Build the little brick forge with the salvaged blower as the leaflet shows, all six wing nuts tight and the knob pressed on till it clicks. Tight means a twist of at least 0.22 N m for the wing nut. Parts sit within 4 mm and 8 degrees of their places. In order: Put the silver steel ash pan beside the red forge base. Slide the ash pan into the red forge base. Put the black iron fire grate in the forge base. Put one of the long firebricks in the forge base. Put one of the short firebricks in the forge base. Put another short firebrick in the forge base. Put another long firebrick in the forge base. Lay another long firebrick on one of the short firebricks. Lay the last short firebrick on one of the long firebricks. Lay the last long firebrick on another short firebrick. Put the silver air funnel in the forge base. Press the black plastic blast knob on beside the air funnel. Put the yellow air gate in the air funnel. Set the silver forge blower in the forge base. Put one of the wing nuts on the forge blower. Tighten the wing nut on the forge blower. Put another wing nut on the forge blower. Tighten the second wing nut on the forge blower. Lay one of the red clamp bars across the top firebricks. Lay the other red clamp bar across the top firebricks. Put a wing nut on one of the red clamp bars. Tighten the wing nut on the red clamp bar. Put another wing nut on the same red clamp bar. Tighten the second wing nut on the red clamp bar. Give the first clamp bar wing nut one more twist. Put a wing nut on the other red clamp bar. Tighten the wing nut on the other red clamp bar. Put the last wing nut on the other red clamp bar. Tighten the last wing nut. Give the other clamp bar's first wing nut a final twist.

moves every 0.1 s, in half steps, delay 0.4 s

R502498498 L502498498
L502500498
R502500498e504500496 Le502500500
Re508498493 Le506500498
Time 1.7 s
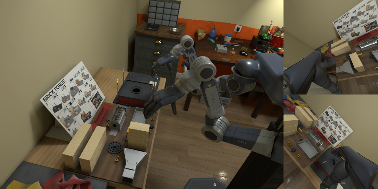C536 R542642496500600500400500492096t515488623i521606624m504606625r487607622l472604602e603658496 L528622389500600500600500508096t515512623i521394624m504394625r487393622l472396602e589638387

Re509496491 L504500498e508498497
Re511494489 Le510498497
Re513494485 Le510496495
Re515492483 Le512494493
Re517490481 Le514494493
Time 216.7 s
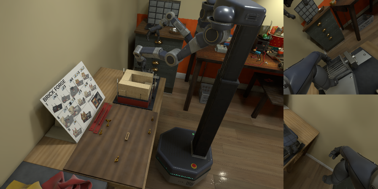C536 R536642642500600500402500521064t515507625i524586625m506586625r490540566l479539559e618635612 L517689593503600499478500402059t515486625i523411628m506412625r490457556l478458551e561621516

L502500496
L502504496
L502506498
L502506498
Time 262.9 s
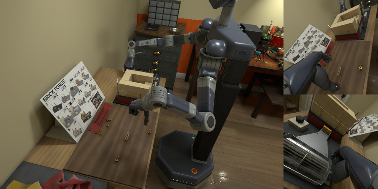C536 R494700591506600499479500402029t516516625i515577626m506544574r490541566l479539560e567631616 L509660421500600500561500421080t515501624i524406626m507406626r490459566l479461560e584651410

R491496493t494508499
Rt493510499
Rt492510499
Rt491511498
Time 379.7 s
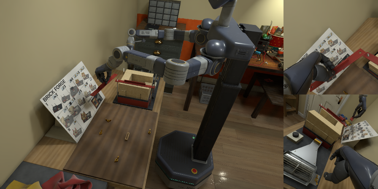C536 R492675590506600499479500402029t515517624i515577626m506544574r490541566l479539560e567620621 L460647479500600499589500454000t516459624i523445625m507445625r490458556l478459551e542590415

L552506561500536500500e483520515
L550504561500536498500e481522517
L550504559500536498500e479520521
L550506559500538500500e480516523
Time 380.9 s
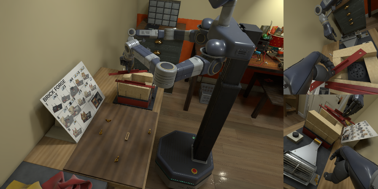C536 R491675590506600499479500402029t515517624i515577626m506544574r490541566l479539560e567619621 L492650519500600500525500403000t516459624i523445625m507445625r490457556l478458551e533599424

L548504555502534500500
L541502545500528498500
L524500526500516500500t500484494
hold
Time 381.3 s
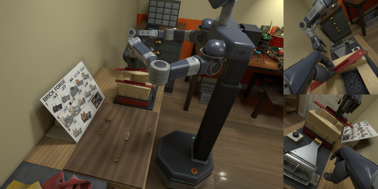C536 R491675590506600499479500402029t515517624i515577626m506544574r490541566l479539560e567620621 L503651533500600500497500400000t516459624i523445625m507445625r490457556l478458551e528603433

hold
hold
hold
hold
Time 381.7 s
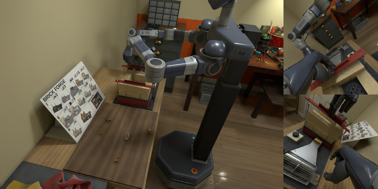C536 R491675590506600499479500402029t515517624i515577626m506544574r490541566l479539560e567620622 L509652541500600500480500402000t515459624i523445625m507445625r490457556l478458551e524605442

L502498498
hold
hold
hold
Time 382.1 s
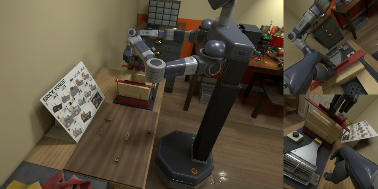C536 R491675590506600499479500402029t515517624i515577626m506544574r490541566l479539560e567620622 L509652541500600500480500402000t515459624i523445625m507445625r490457556l478458551e524605442

L504500496504504498500
L504502496506506498500
L504504494506504498500
L504502494506504500500
L504500496504504500500
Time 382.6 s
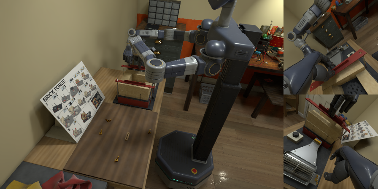C536 R491675590506600499479500402029t515517624i515577626m506544574r490541566l479539560e567620622 L509653541500600500479500402000t515459624i523445625m507445625r490457556l478458551e524605442

L504498498502502500500
L502498500
hold
hold
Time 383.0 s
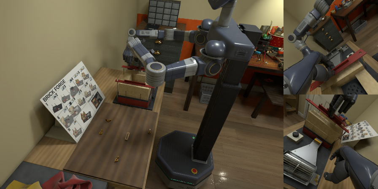C536 R491675590506600499479500402029t515517624i515577626m506544574r490541566l479539560e567620622 L509654540501600505476505403000t515459624i523445625m507445625r490457556l478458551e525609440

L502500498
L502504498
L502506500
L502506500
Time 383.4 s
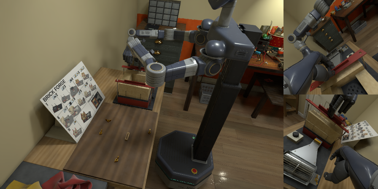C536 R491675590506600499479500402029t515517624i515577626m506544574r490541566l479539560e567620622 L509654540502600505475505403000t515459624i523445625m507445625r490457556l478458551e525610440

L502508500
L502508500
L502508500e502502498
L502508498e502502498
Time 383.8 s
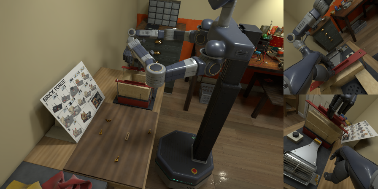C536 R491675590506600499479500402029t515517624i515577626m506544574r490541566l479539560e567620622 L509655540502600505475505403000t515459624i523445625m507445625r490457556l478458551e525610440

Le500504502
L504500498
hold
hold
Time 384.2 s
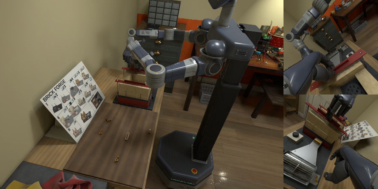C536 R491675590506600499479500402029t515517624i515577626m506544574r490541566l479539560e567620621 L509658540502600505476506403000t515459624i523445625m507445625r490457556l478458551e525611440

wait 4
L502502500
L502508500
L502512498
L502510498
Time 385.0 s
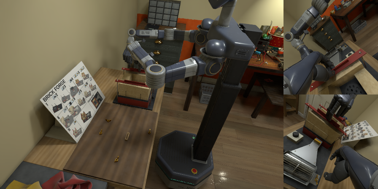C536 R491675590506600499479500402029t515517624i515577626m506544574r490541566l479539560e567620621 L509658540502600505475505403000t515459624i523445625m507445625r490457556l478458551e526612440

hold
hold
L502500498t500488496i499506498m499507497
Lt500496499i500502499m500502499
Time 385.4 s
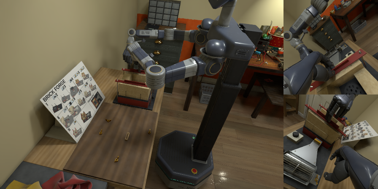C536 R491675590506600499479500402029t515517624i515577626m506544574r490541566l479539560e567620621 L509660540502600505475505403000t515459624i523445625m507445625r490457556l478458551e526613441

Lt500501500i500499500m500499500
Lt500502500i500498500m500498500
Lt500503500i500497500m500497500
Lt500504500i500496500m500496500
Lt500508500i500492500m500493500r500502504l501502503
L502498500i500495500r500501503l500501503
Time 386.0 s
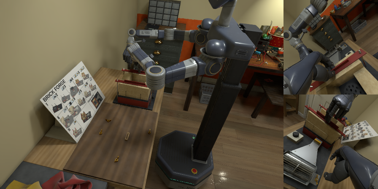C536 R492675590506600499479500402029t515517624i515577626m506544574r490541566l479539560e567620621 L509661540502600505476505403002t515461625i523444625m507444626r490457556l478458551e526613440

Lr500502507l500501504
Lr500500504l500501502
Lr500500504l501503504
Lr500500502l501502503
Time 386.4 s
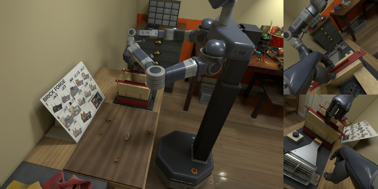C536 R491675590506600499479500402029t515517624i515577626m506544574r490541566l479539560e567620621 L509661540502600505475505403013t515466625i523438625m507438625r490458558l478459552e526614440

Lr500500502l501500504
Lr500500502l500500501
Ll500500501
R502492498 L502496498r500501501l500500501
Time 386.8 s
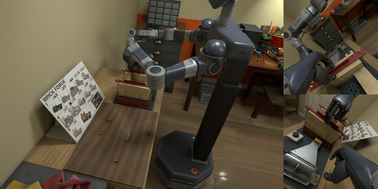C536 R492675590506600499479500402029t515517624i515577626m506544574r490541566l479539560e567620621 L509661540502600505475505403018t515469625i523436625m507436626r490459563l478461557e526613441

R502464498 L502478498e498486500
R502432498 L502458500e496476502
R504408500 L504442500e496472502
R504400500 L504436498e496466502
R504408498 L502442498
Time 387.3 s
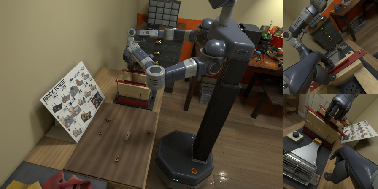C536 R491675590506600499479500402029t515517624i515577626m506544574r490541566l479539560e567620621 L509661540502600505475505403018t515470625i523436625m507436626r490459565l478461559e526613440

R502428498 L502456500
R502460498 L502476500
hold
R502498498 L502498500
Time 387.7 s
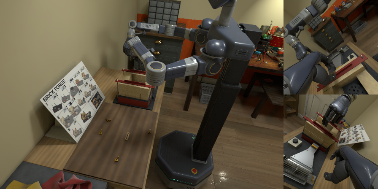C536 R492657590505600499479500402029t515517624i515577626m506544574r490541566l479539560e567611623 L509650540501600505475505403018t515470625i523436625m507436626r490460566l478461560e525607440

hold
hold
hold
hold
